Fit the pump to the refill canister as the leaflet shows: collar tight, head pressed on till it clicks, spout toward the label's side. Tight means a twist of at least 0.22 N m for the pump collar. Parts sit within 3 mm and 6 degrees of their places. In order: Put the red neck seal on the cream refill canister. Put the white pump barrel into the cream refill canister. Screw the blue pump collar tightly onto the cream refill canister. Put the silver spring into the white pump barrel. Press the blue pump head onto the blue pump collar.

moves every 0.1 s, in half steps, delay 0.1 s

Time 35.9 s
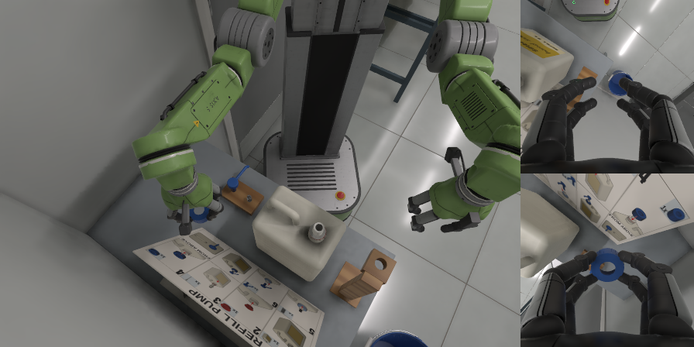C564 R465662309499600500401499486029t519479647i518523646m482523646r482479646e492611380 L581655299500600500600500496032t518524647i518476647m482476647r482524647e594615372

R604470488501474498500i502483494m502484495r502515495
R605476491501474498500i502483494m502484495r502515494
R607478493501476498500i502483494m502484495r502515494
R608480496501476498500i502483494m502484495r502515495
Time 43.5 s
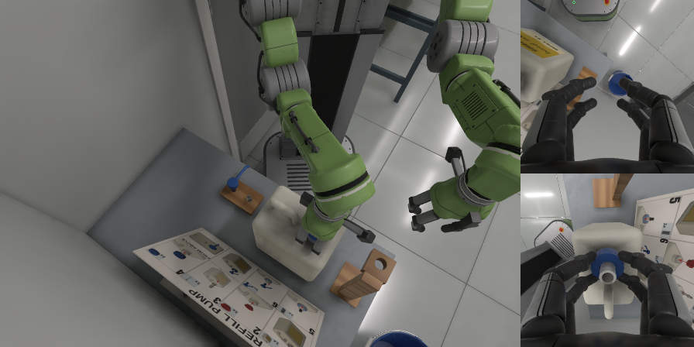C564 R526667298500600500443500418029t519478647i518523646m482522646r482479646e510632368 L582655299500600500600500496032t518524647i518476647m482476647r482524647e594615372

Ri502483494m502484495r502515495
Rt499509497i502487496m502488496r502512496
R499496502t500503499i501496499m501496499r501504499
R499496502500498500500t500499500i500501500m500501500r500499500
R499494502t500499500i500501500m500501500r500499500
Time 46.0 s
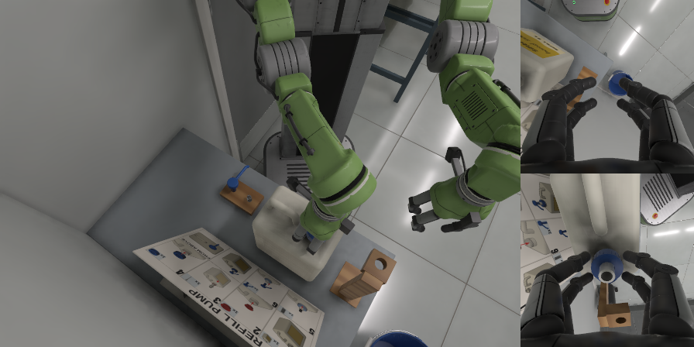C564 R526666298500600500559500580045t519469646i518530646m482530647r482469646e509622371 L582655299500600500600500496032t518524647i518476647m482476647r482524647e594615372

R499500502500400500500
R499500502500400500500
R499500502500406500500
R499500502500440500500
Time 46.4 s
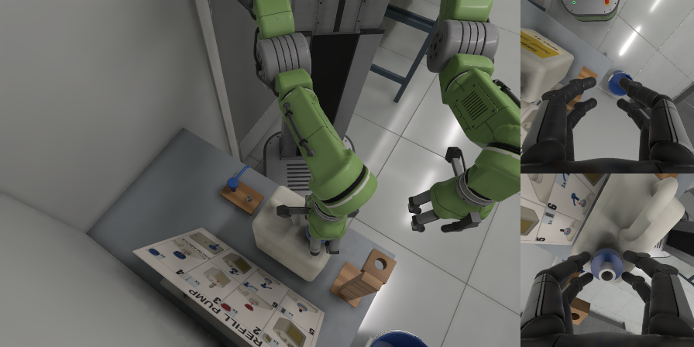C564 R526666298500600500489500599045t519469646i518530646m482530647r482469646e509619371 L582655299500600500600500496032t518524647i518476647m482476647r482524647e594615372

R499498502498478499500
hold
hold
Rt500502500i500497500m500497500r500502500
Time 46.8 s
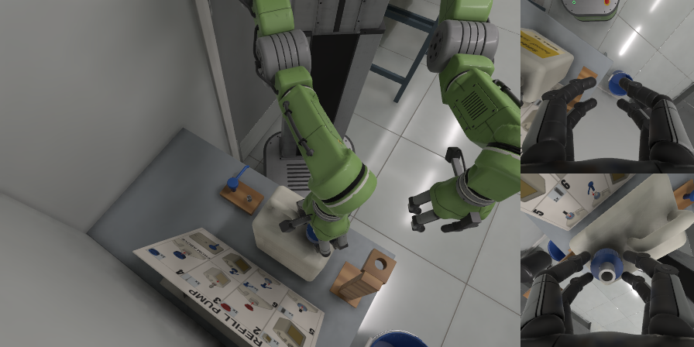C564 R526666298500600500463500593045t519469646i518530646m482530647r482469646e509618372 L582655299500600500600500496032t518524647i518476647m482476647r482524647e594615372

R499500502500502500500t500508500i500492500m500491500r500508500
Rt500512500i500489500m500489500r500511500
R501500503500510500500t500501500i500498500m500497500r500502500
R501500504500544500500t500503499i500494498m500493498r500507498
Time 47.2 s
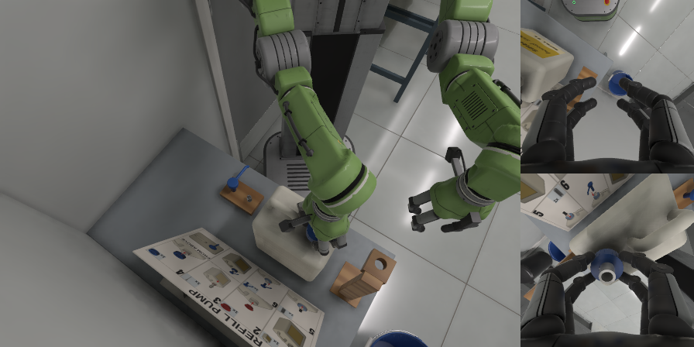C564 R526667298500600500464500593032t519476647i518524647m482524647r482475647e509618372 L582655299500600500600500496032t518524647i518476647m482476647r482524647e594615372

R499500504500580500500t500507497i500488496m500487495r500513496
R499498502500598500500t500511496i500485495m500485494r500515495
R499498502500600500500i500487496
R499498502500602500500m500487496
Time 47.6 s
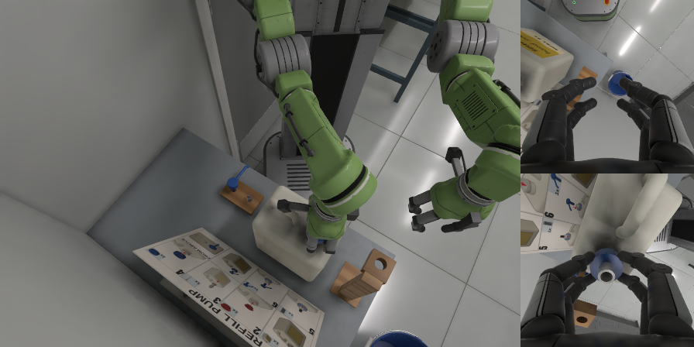C564 R527667298500600500521500598030t519476646i518522646m482522646r482476646e509620371 L582655299500600500600500496032t518524647i518476647m482476647r482524647e594615372

R497496501500602500500
R497496501500600500500
R497498503500600500500
R497498503500602500500
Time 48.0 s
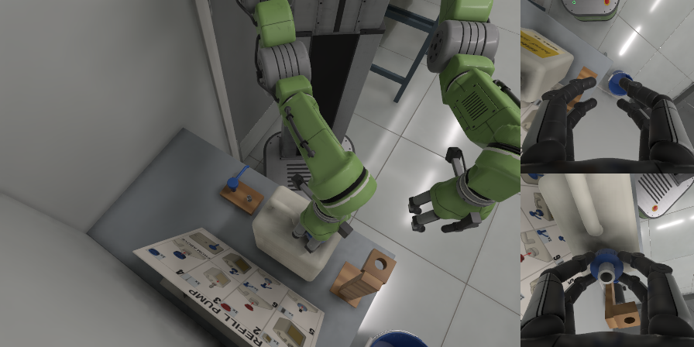C564 R527667298500600500582500558030t519476646i518522646m482522646r482476646e509623371 L582655299500600500600500496032t518524647i518476647m482476647r482524647e594615372

R497498503499602502500
R499496504499602502500
R499496504500602500500
R497498503500602500500
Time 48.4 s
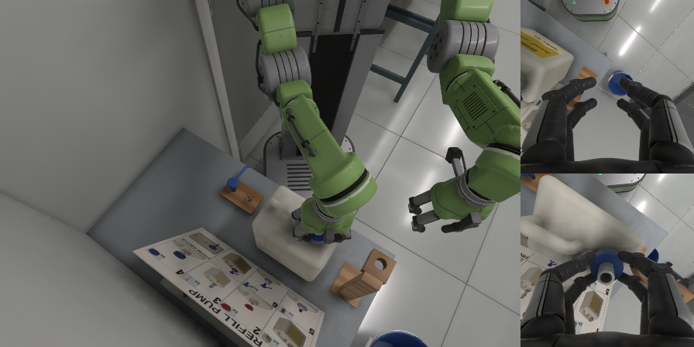C564 R527667298500600500599500486030t519476646i518523646m482522646r482476646e509626370 L582655299500600500600500496032t518524647i518476647m482476647r482524647e594615373

R499496504500600500500
R499496504499600502500
R499498504500600500500e501504496
R499496504500602500500
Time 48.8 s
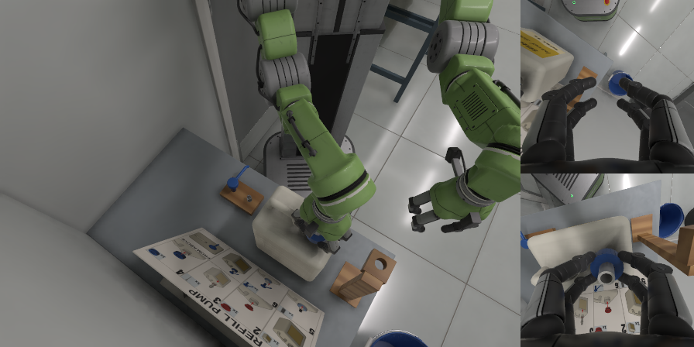C564 R526667298500600500564500423030t519476646i518523646m482522646r482477646e509629369 L582655299500600500600500496032t518524647i518476647m482476647r482524647e594615373

R499496504500602500500e501500496
R499496504499602502500
R499496504500600500500
R499496504500600500500
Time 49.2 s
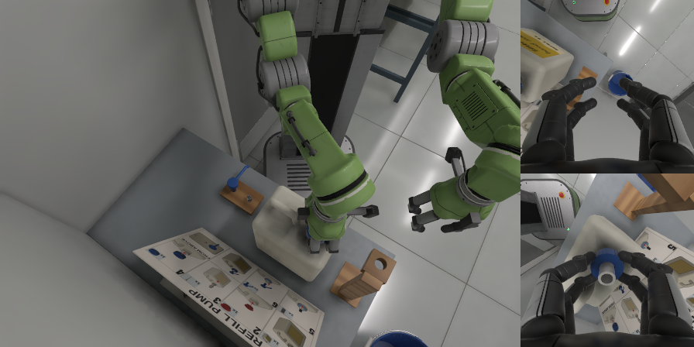C564 R526667298500600500494500400030t519477646i518523646m482523646r482477646e509630369 L582655299500600500600500496032t518524647i518476647m482476647r482524647e594615373

R499496504500594500500
R501496504500560500500
R501496504500522500500
hold
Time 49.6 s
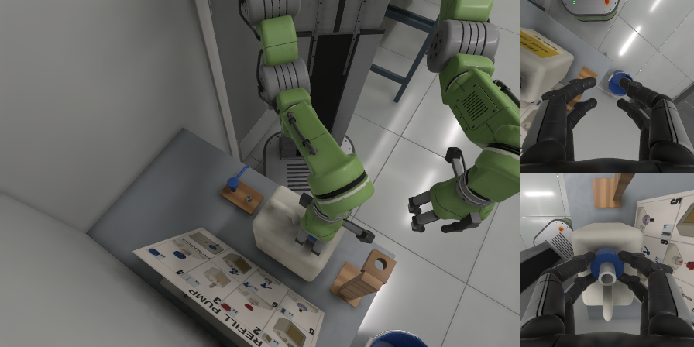C564 R526668298500600500443500418030t519477646i518523646m482523646r482477646e509632368 L582655299500600500600500496032t518524647i518476647m482476647r482524647e594615373

hold
Rt500506498i500489496m500489496r500510497
R499494504t500502499i500496499m500496499r500503499
R499492504500496500500t500499500i500501500m500501500r500499500
R499492504500488500500t500499500i500501500m500501500r500499500
R501492504500456500500t500498500i500501500m500502500r500498500
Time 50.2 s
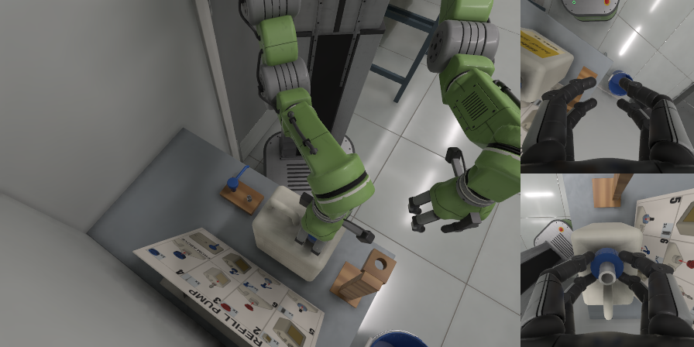C564 R526667298500600500444500417034t519475646i518525646m482524646r482475646e509632368 L582655299500600500600500496032t518524647i518476647m482476647r482524647e594615373

R499496502500420500500t500498500i500502500m500502500r500498500
R499500502500400500500t500496500i500502500m500504500r500496500
R499500502500396500500t500498500r500497500
R501498503500396500500i500502500
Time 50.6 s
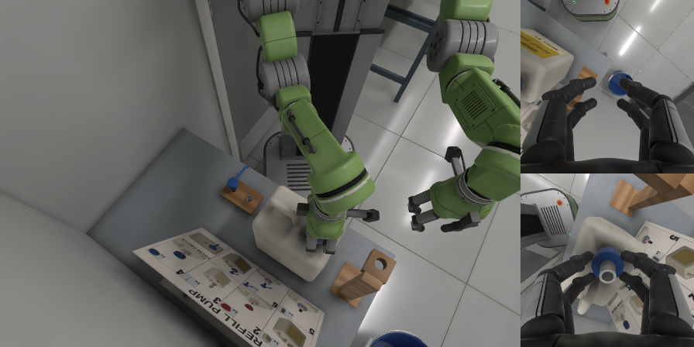C564 R526667298500600500509500400040t519472646i518528646m482528647r482472646e509630369 L582655299500600500600500496032t518524647i518476647m482476647r482524647e594615372

R501498503500398500500m500502500
R499500502500398500500t500499500m500502500r500499500
R499498502500398500500i500501500
R499498502500398500500t500498501i500501500
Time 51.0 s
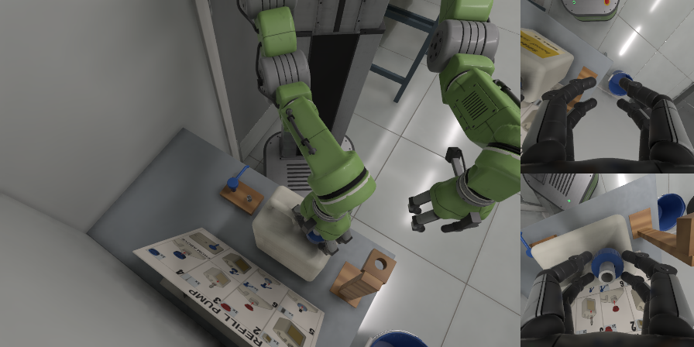C564 R526667298500600500575500434042t519471646i518529646m482530647r482471646e509627370 L582655299500600500600500496032t518524647i518476647m482476647r482524647e594615372

R499498502500398500500r500499501
R499498502500398500500i500501500
R499498502500398500500
R499500504500398500500
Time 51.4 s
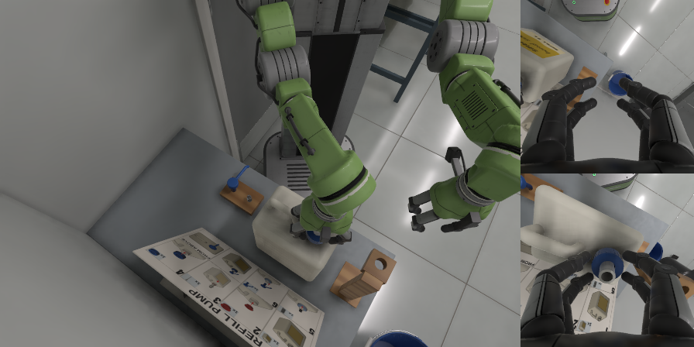C564 R526667298500600500600500503044t519470647i518530646m482530647r482470647e509625370 L582655299500600500600500496032t518524647i518476647m482476647r482524647e594615372

R499498502500398500500
R501498503500398500500
R499498502500398500500
R499500502500398500500
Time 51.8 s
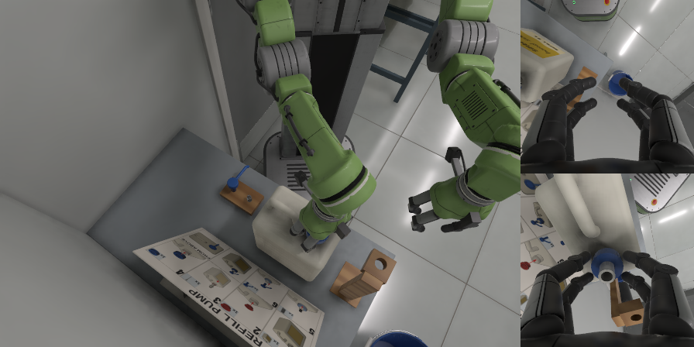C564 R526667298500600500570500571045t519470647i518530646m482530647r482470647e509622371 L582655299500600500600500496032t518524647i518476647m482476647r482524647e594615372

R499500502500398500500
R501500503500396500500
R499500504500396500500
R499500502500398500500
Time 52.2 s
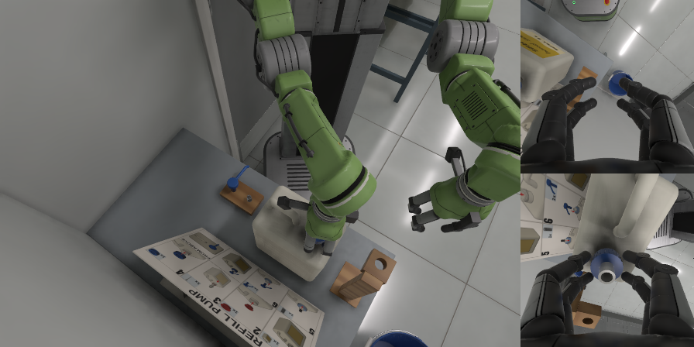C564 R526667298500600500502500600045t519470647i518530646m482530647r482470647e509619371 L582655299500600500600500496032t518524647i518476647m482476647r482524647e594615372

R499500502498406499500
R501498503498440499500
R499498502500478500500
hold
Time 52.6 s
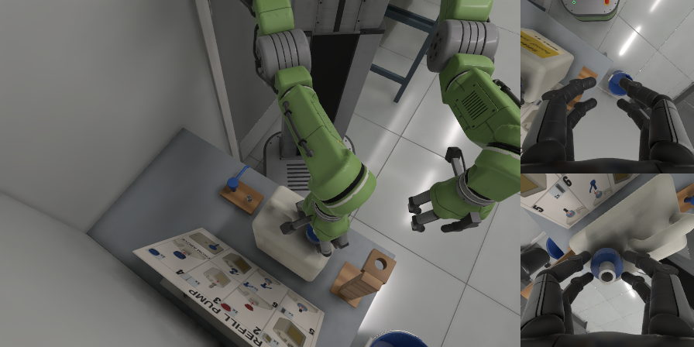C564 R526667298500600500457500591045t519470647i518530646m482530647r482470647e509618372 L582655299500600500600500496032t518524647i518476647m482476647r482524647e594615372

hold
Rt499503500i500497500m500497500r500503500
R499500502500502500500t499509500i500492500m500492500r500509500
Rt500504500i500498500m500498500r500502500
R499500504500510500500t500507498i500490498m500490498r500510497
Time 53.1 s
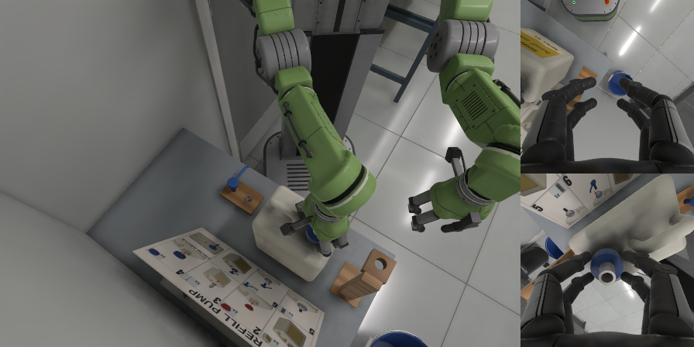C564 R526667298500600500458500591035t518475647i518526646m482526647r482474647e509618372 L582655299500600500600500496032t518524647i518476647m482476647r482524647e594615372

R501498504500544500500t500513496i500481494m500481494r500521493
R499498502498580499500t500521492i500471488m500471488r500530487
R499498502498600499500i500474489r500529488
R499498504500604500500
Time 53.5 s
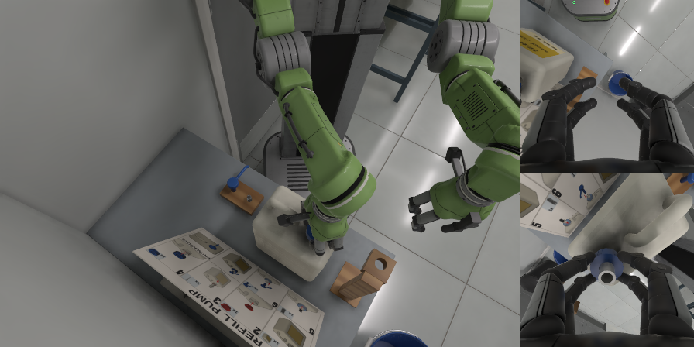C564 R526667298500600500487500599029t519477646i518522646m482522646r482477646e509619372 L582655299500600500600500496032t518524647i518476647m482476647r482524647e594615372

R499498502500602500500
R499498502500602500500
R499496504500602500500
R499498504500604500500
